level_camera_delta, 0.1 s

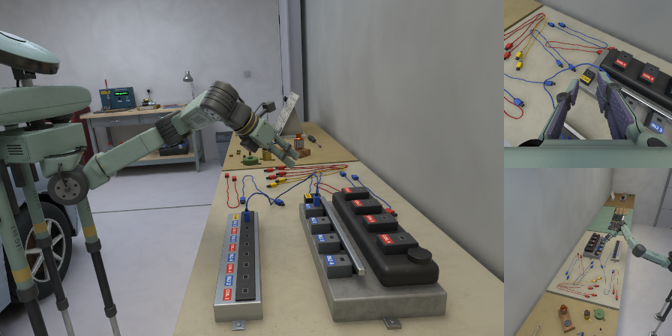R 73 230 847, 61 68 41, 56 -1 -83, 31. Base. Camera 447, -2 29 96, 100 8 0

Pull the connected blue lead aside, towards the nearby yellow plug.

R496497529493483509500
